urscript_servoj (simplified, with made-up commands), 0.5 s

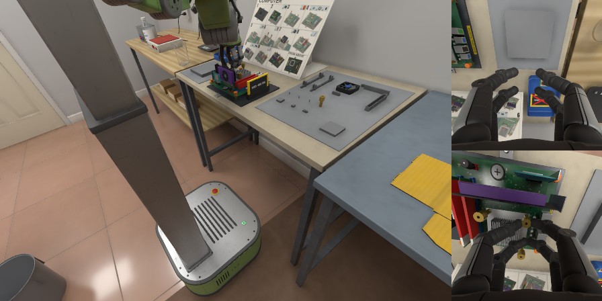R joints -50 19 17 66 134 128 87, 395 180 870, 0 0 -100, -13 99 0, 10, tips 18 -13 146, 18 13 146, -18 6 144, -18 -5 144. L joints 28 -10 65 56 124 142 4, 460 398 952, 0 0 -100, 4 100 0, 28, tips 18 22 146, 18 -22 147, -18 -23 147, -18 22 146. Torso joints 781. Base. Camera -132 -549 1193, 37 65 -66, 80 -59 -13
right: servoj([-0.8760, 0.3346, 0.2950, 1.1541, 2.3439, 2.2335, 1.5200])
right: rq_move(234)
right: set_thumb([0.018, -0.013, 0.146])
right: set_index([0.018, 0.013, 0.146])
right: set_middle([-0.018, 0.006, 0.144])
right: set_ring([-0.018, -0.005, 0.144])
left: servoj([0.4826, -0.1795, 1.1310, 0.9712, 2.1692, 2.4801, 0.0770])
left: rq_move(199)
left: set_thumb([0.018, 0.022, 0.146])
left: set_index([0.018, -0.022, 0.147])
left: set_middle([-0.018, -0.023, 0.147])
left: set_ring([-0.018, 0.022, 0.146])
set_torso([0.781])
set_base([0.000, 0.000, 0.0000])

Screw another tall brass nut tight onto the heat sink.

right: servoj([-0.8729, 0.3299, 0.2876, 1.1727, 2.3358, 2.2472, 1.6676])
right: rq_move(255)
right: set_thumb([0.019, -0.009, 0.145])
right: set_index([0.018, 0.006, 0.144])
right: set_middle([-0.018, 0.001, 0.143])
right: set_ring([-0.018, 0.000, 0.142])
left: set_index([0.018, -0.021, 0.147])
left: set_ring([-0.018, 0.023, 0.146])
set_base([0.000, 0.000, -0.0001])
